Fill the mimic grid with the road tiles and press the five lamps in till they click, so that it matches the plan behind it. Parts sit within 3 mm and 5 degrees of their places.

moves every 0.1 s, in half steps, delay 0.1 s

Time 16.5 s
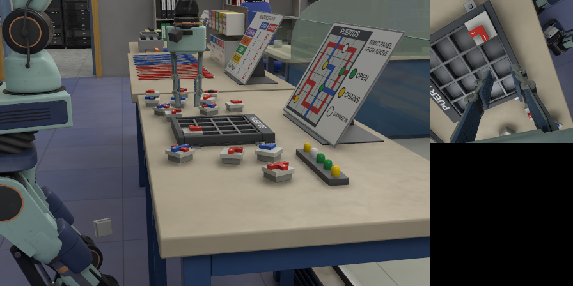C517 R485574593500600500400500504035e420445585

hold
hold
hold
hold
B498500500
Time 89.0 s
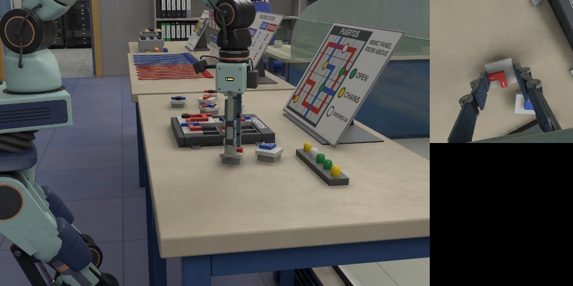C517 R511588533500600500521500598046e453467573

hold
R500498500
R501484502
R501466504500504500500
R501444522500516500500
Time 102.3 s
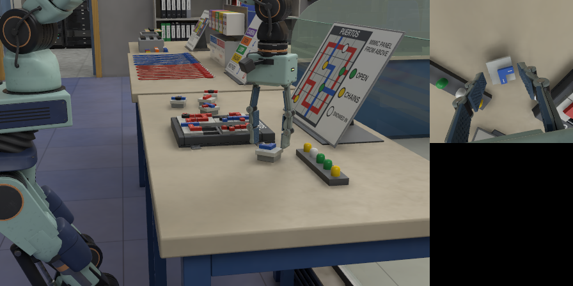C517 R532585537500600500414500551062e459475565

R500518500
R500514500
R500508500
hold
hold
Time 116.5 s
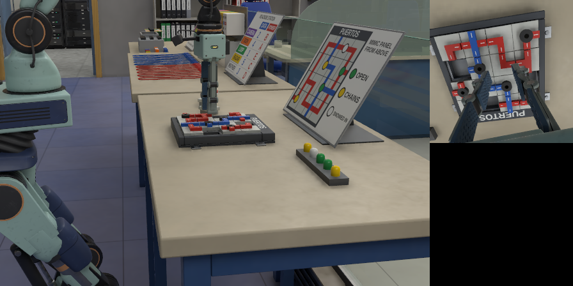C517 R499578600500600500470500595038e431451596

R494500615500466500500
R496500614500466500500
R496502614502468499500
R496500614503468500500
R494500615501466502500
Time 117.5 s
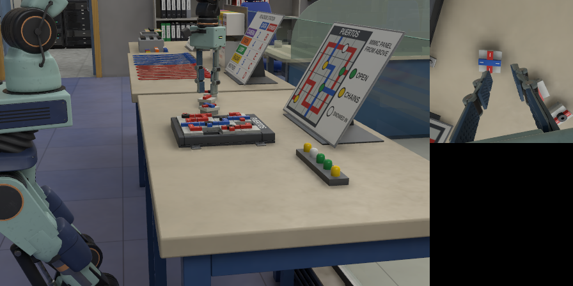C517 R497578663500600499418500557038e437463619

R497508588503476500500
R498514567502482499500
R498516547502488499500
R499514528
R501510514
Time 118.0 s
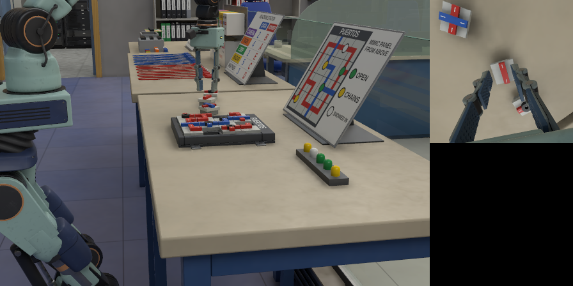C517 R497581684500600499408500539038e440472629

hold
R500502500
hold
hold
R502506499500498500500
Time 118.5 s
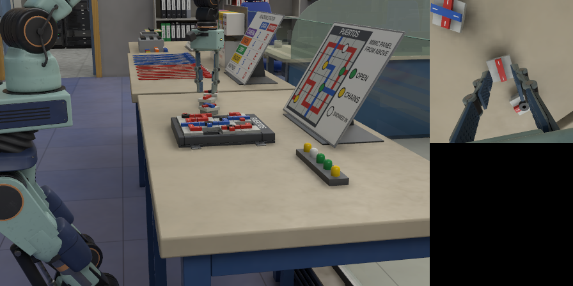C517 R497582686500600500408500539038e441474630

R502514499
R500518500
R500518500
R499512498
R499508498500500500462
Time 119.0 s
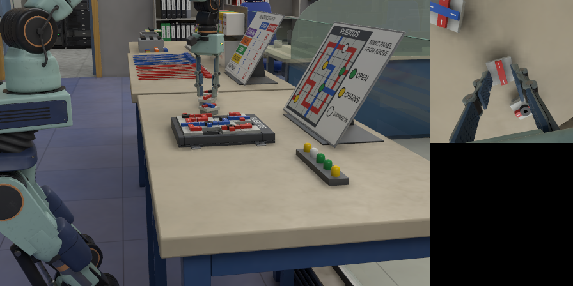C517 R497586686500600500408500538038e442475631

hold
hold
hold
hold
hold
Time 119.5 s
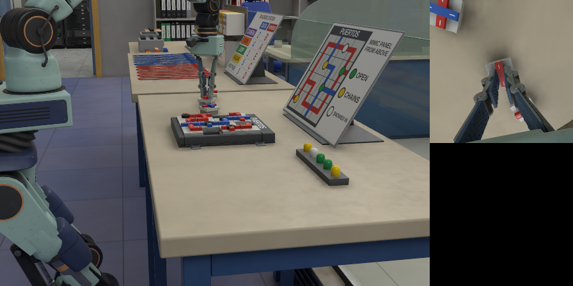C517 R497587686500600500408500538011e442475631

R500498500
R500486500
R502470496500504500500
R504446482500514500500
R505434464500524500500
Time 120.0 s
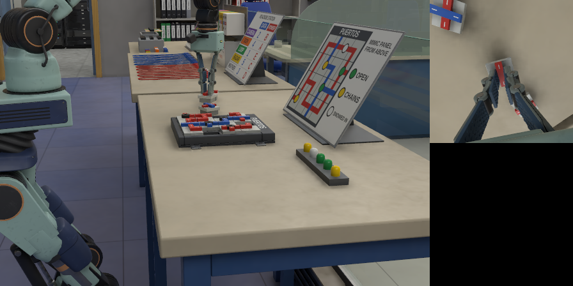C517 R497582685500600500409500541011e441474630

R509448433500534500500
R513472405498540501500
R517488390498542501500
R516496382498544501500e485466456
R516500380498544501500e487472460
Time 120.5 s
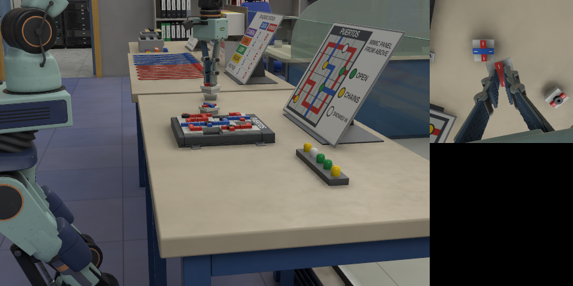C517 R500572662500600500428500570011e436462619

R517500384498544501500
R517500384500544500500
R517500384500544500500
R515500391498540501500
R515504398498538501500
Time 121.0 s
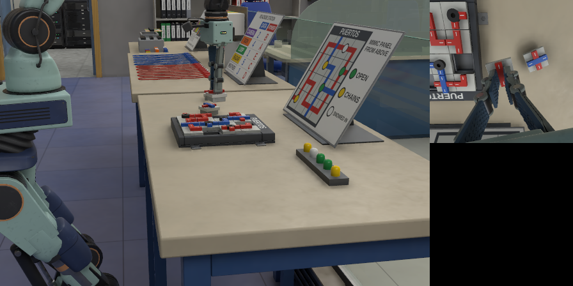C517 R504572630500600501463499593011e433455608

R513506418497530500500
R509510436497520500500
R505514461498512501500
R503514478
R501508492499500498500
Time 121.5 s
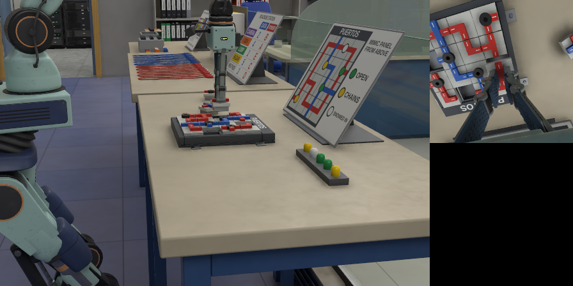C517 R506575612499600500483500599011e435454602

hold
hold
hold
R503508500
R503514500501500502500
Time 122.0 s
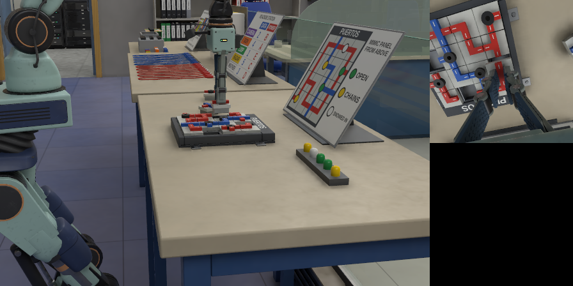C517 R506576611500600500483500599011e435455602

R500520500
R500522500
R500524500
R500522500
R500518500
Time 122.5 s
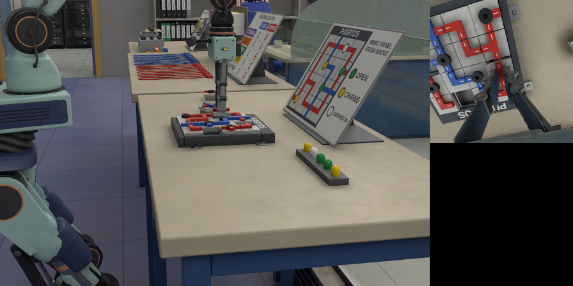C517 R506582611500600500483500599011e438457602

R501516502
R503518500500500500500
R502508499
hold
hold
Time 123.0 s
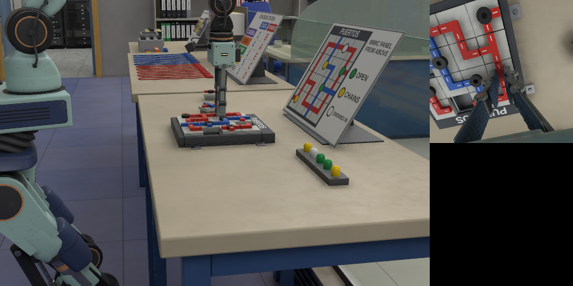C517 R506585611500600500483500599011e440458603

R503500500500500500510
hold
R500500500
hold
R498498501
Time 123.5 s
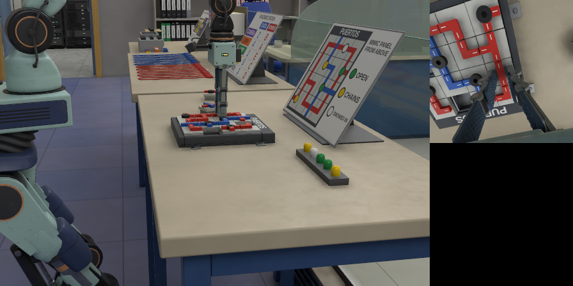C517 R507585611500600500483500599021e440458603

R500486503
R499472508
R496470538
R494476572500498500517
R493486600500496500500
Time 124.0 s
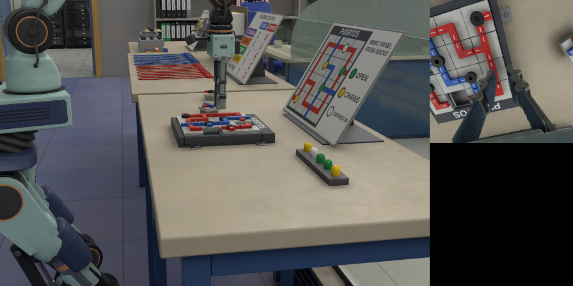C517 R506579617500600501483499599021e437457604

R491496617500496500500
R490502623500496500500
R490502626500494500500
R490500623
R489500621500496500500
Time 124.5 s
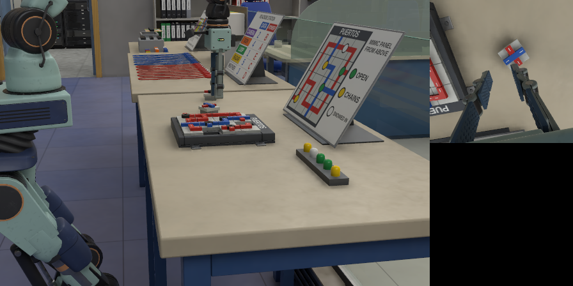C517 R504578650500600500479500598038e436461616

R489500624500494500500
R490500626
R492502622502496499500
R491502620502496499500
R491502617503496500500
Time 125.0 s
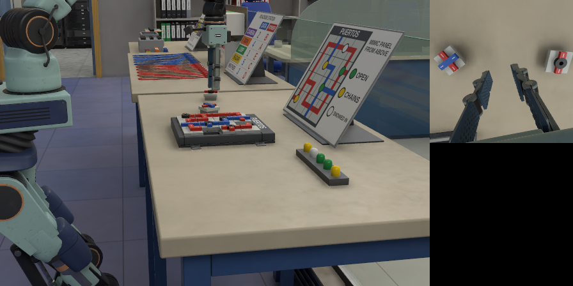C517 R502578684500600499475501597038e438473633

R492504612503496500500
R493508590502496499500
R495512569
R497514542
R500516523
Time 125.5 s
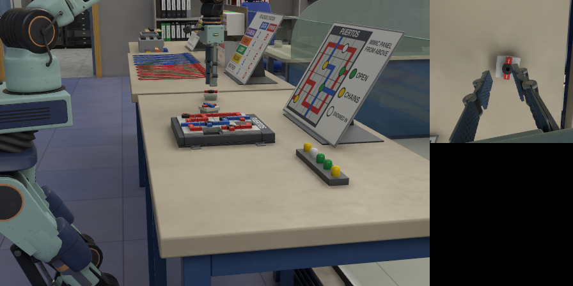C517 R500580709500600499472501596038e440492646

R502510509
hold
hold
hold
R500500500
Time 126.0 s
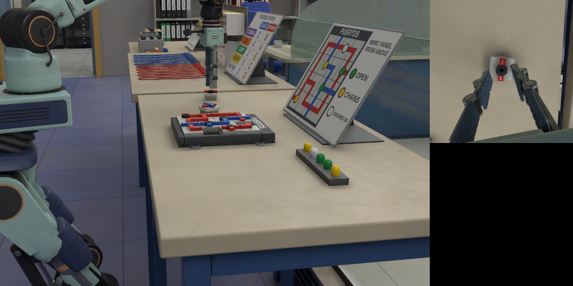C517 R500582711500600500472500596038e441495648

R500504500
R500510500
R498516501
R498518501
R501514502
R501510502
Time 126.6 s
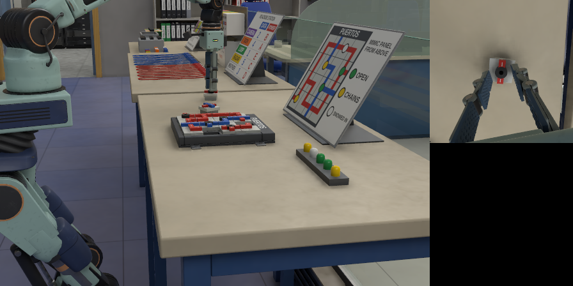C517 R500585711500600500472500596038e441496648

R500504500500498500471
hold
hold
hold
hold
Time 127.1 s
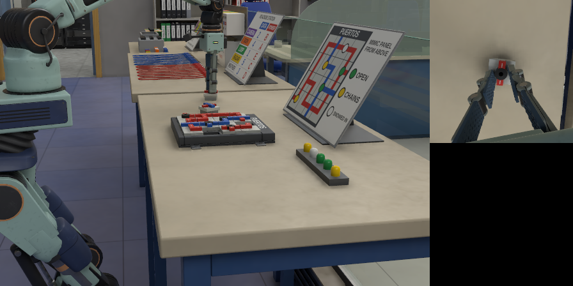C517 R500586711500600500471500596021e441497648

hold
hold
hold
R500494500
R502480499500502500500
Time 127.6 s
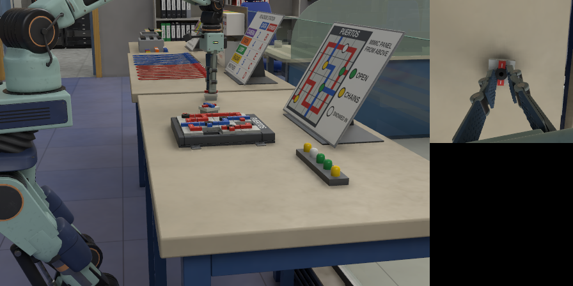C517 R500586711500600500471500596020e441497648

R503460490500506500500
R505440476500516500500
R510440450500524500500
R515458421500530500500
R519480400498532501500e486430455
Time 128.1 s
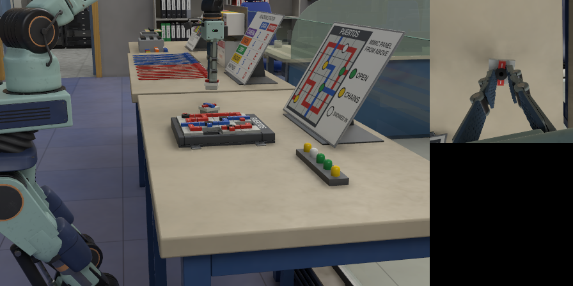C517 R501575705501600500482500598020e440488644

R521492389498534501500e487438457
R521498389498534501500
R523500387498534501500
R523500387498534501500
R523498387500534500500
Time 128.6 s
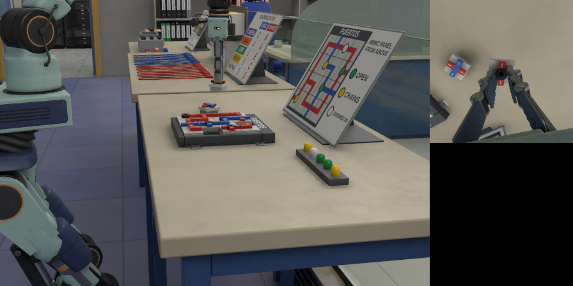C517 R506572676500600501514499599020e437471631

R521498389500534500500
R521500386497534500500
R523500387497534500500
R523500387498534501500
R523500387498534501500
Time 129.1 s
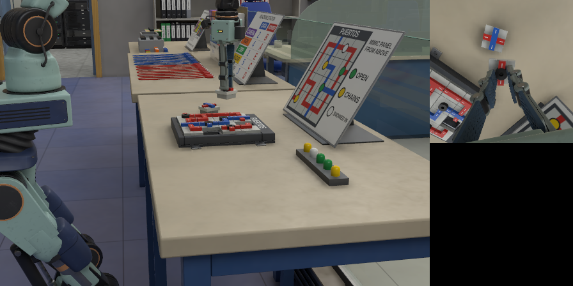C517 R512572644500600500546499589020e437463619

R523500385498536501500
R523498387500534500500
R523500387499534498500
R522502393497534500500
R521502401498532501500
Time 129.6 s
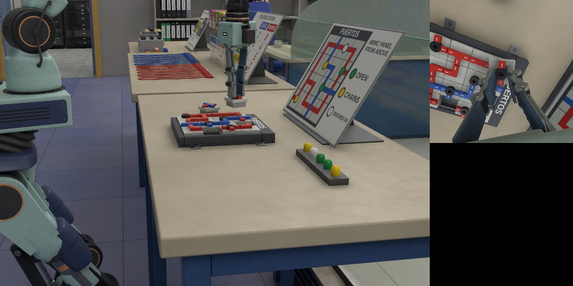C517 R518572612500600501572499569020e440460609

R519504413500526500500
R514508429499518498500
R510512450499512498500
R505514474
R503510488
